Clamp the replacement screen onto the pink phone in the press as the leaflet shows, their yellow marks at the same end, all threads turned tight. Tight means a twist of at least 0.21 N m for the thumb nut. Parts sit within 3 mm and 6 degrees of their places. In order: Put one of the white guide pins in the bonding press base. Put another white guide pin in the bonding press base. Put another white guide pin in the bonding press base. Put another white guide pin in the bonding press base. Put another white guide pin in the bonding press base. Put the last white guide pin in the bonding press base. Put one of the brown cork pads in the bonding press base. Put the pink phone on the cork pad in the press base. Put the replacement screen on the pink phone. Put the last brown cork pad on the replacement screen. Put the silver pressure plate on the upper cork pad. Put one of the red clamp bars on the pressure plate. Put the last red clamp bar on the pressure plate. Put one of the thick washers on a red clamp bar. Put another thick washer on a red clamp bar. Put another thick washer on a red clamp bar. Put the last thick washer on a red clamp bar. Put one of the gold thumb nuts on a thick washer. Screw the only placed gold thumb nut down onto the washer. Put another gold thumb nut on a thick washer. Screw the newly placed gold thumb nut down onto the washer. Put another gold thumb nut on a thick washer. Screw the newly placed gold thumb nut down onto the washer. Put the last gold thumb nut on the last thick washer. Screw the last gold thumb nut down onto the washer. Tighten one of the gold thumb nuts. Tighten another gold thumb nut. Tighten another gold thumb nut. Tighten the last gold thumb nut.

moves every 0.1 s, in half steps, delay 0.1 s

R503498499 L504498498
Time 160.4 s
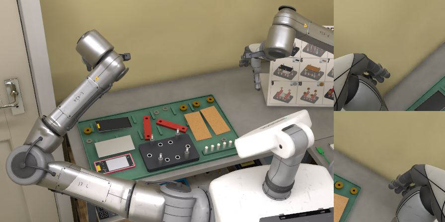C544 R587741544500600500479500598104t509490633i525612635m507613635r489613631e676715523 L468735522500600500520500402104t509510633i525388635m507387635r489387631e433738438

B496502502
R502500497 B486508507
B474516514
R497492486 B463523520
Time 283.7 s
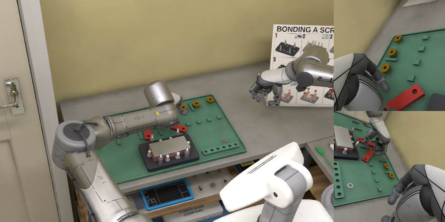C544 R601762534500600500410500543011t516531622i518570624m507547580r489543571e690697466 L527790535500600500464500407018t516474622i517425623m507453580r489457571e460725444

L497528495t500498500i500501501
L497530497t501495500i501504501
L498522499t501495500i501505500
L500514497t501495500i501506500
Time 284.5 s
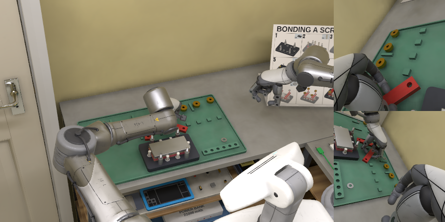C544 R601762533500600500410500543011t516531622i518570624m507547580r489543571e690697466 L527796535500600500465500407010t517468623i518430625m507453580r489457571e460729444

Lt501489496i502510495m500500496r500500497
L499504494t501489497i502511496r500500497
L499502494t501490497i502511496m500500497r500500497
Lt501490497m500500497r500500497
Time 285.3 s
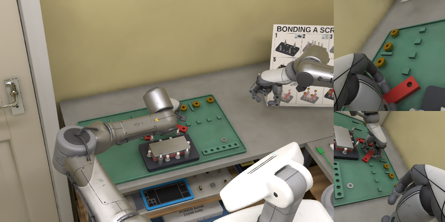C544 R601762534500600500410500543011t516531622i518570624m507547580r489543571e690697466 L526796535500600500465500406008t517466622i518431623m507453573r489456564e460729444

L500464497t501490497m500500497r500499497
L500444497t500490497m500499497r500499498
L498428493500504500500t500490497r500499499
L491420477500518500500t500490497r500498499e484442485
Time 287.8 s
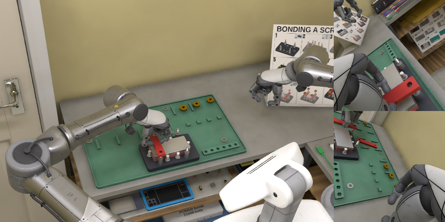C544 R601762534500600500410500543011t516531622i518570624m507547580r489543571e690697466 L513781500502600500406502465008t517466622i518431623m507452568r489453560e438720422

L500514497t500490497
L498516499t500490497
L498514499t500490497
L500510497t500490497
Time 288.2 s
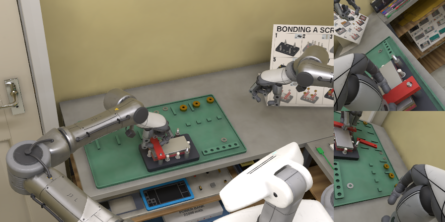C544 R601762534500600500410500543011t516531622i518570624m507547580r489543571e690697466 L513784500502600500406502465008t517466622i518431623m507452568r489453560e438722423

L500506497t500490497
Lt500490497
Lt500490497
Lt500490497
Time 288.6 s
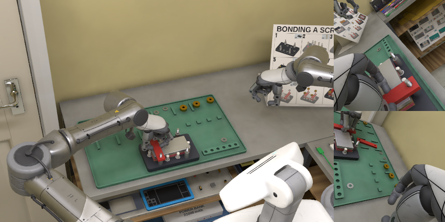C544 R601762534500600500410500543011t516531622i518570624m507547580r489543571e690697466 L513786500502600500406502465008t517466622i518431623m507452568r489453560e438723423

Lt500490497
Lt500492498i501508497
L500498497500502500500t500497499i500503499
Lt500501500i500499500
hold
Lt500501500
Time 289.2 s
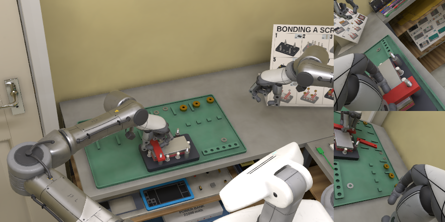C544 R601762534500600500410500543011t516531622i518570624m507547580r489543571e690697466 L513786500502600500406502466011t517468622i518430624m507452568r489453560e438723423

Li500499500
L500494497t500503500i500497500
L498482499t499506500i499494500m500501503r500501503
L496468505500502500500i499496500m500501507r500503506
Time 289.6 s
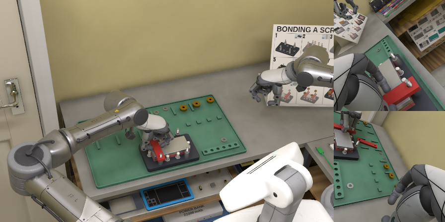C544 R601762534500600500410500543011t516531622i518570624m507547580r489543571e690697466 L513785500502600500406502466013t516469622i518428624m507452568r489453560e438723423

L492462522500506500500m500502508r500503507
L487464544500510500500t500501500m500500507r500502507
L482476573502516501500m500500505e550502556
L475492593500520503500r500500503
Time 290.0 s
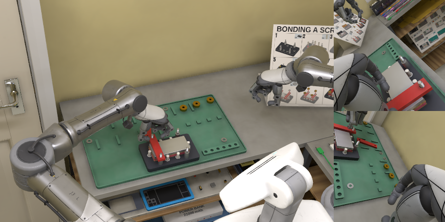C544 R601761533500600500410500543011t516531622i518570624m507547580r489543571e690697466 L512778505502600500405502470019t516474622i517424624m507454577r489457568e440722426

L476504599500524503500
L478516593502524501500
L484534564502516501500
L490552531
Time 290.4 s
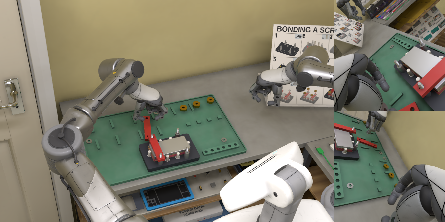C544 R601762534500600500410500543011t516531622i518570624m507547580r489543571e690697466 L506780528502600499401502488019t516474622i517424624m507453580r489457571e462728445

L494550511m500500501
L497538500e518516512
L497518497502500501500
L500504497
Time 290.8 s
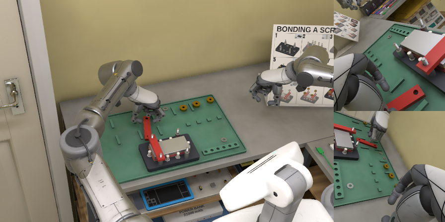C544 R601761533500600500410500543011t516531622i518570624m507547580r489543571e690697466 L505789531501600499401501489019t516474622i517424624m507453580r489457571e465731447

hold
hold
L498512496
L498526496502502501500t500498500i500502500
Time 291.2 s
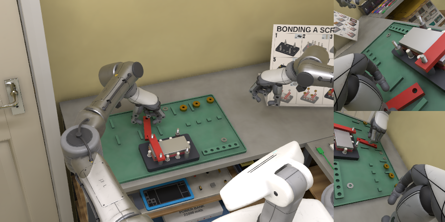C544 R601762534500600500410500543011t516531622i518570624m507547580r489543571e690697466 L505790531501600500401501490019t516474622i517424624m507453580r489457571e465732447

L500528497t501495500i501505500
L500522497
L498512496t501495500i501505500
L498504496t501495500i500505500
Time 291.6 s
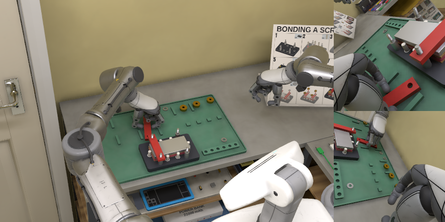C544 R601762534500600500410500543011t516531622i518570624m507547580r489543571e690697466 L505796531500600500400500491013t516470622i518428624m507453580r489457571e466735447

Lt501495500i500505500
Lt500499500i500501500
Lt500496498i501505498m500500498r500500499
Lt501492497i502509496m500500496r500500497
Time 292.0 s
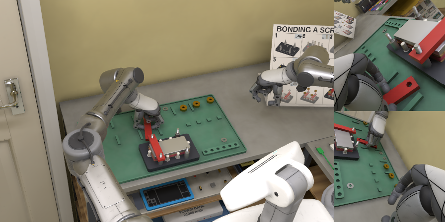C544 R601762533500600500410500543011t516531622i518570624m507547580r489543571e690697466 L505796531500600500400500491009t517467622i518430624m507453580r489457571e466735447

L498502496t501490497i502511496
Lt500490497m500500496r500500497
Lt500490497m500500497r500500497
L497498495t500490497m500500497r500500497
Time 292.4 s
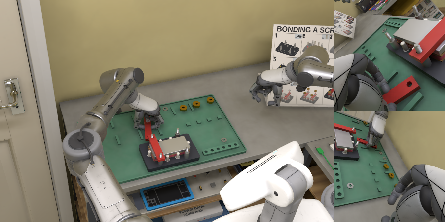C544 R601762534500600500410500543011t516531622i518570624m507547580r489543571e690697466 L506796531500600500400500490008t517466622i518431623m507453575r489457567e466735447

L497496495t500490497m500500497r500500497
L498492496t500491497m500500497r500499497
L500480497t500491497m500500497r500499497
L500466497t500490497m500500497
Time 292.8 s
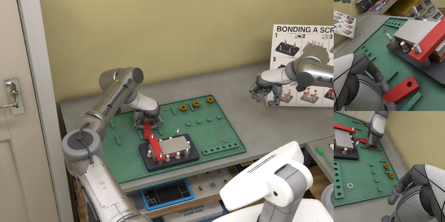C544 R601762534500600500410500543011t516531622i518570624m507547580r489543571e690697466 L505795531500600500400500490008t517466622i518431623m507453571r489456563e465734447

L500450497t500490497m500499498r500499498
L502436494500498500500t500490497m500499498
L514422483500496500500t500490497m500499499r500499499e488456495
L528418472500492500500t500490497m500499499r500499499e476452485
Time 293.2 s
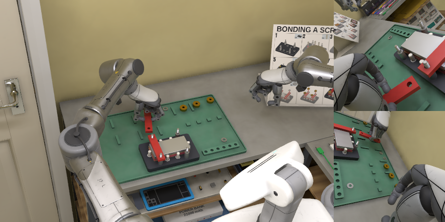C544 R601762534500600500410500543011t516531622i518570624m507547580r489543571e690697466 L507782530500600501401500489008t517466622i518431623m507452568r489455561e463727445

L553444451500484500500t500490497e460462473
L577476431498480499500t500490497
L585494425498480499500t500490497
L580500431500480497500t500490497
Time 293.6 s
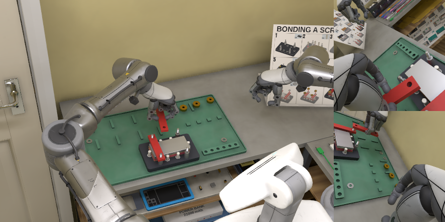C544 R601761533500600500410500543011t516531622i518570624m507547580r489543571e690698466 L521774518499600500403499476009t517466622i518431623m507451568r489454560e454720439

L567504441500484497500t500490497
L553510451500488497500t500490497e495486496
L534516468500492500500t500490497
L518520481t500490497
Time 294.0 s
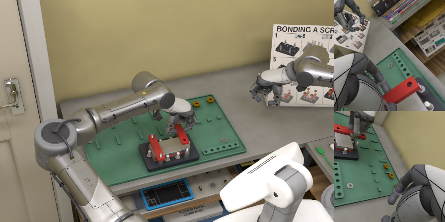C544 R601761534500600500410500543011t516531622i518570624m507547580r489543571e690697466 L533776508499600500406499466009t517466622i518431623m507451568r489454560e451716436

L508514491t500490497
L501504496500500497500t500490497
Lt500490497
Lt500490497
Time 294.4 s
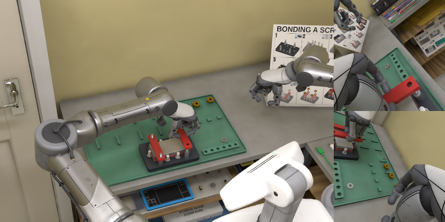C544 R601762534500600500410500543011t516531622i518570624m507547580r489543571e690697466 L534779507500600500406500466009t517466622i518431623m507451568r489454560e451717436

L500498497t500490497
L498502499501500498500t500490497
L499504502503498497500t500490497
L498504499t500490497
